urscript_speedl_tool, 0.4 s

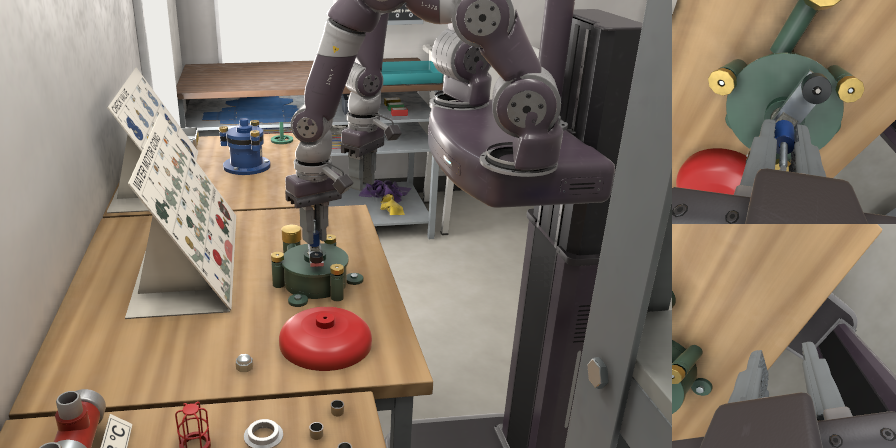R 55 553 1381, 0 100 0, 61 0 80, 34. L -45 578 1167, 0 100 -1, 87 0 49, 18. Base. Camera 1545, 0 43 90, 100 1 0

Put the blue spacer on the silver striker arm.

speedl(in_tool([-0.001, 0.001, 0.000, 0.00, 0.00, 0.00]), a=5) # right
rq_move(162) # right
speedl(in_tool([0.000, 0.000, 0.005, 0.00, 0.00, 0.00]), a=5) # left
rq_move(254) # left
set_base([0.000, 0.000, 0.000])
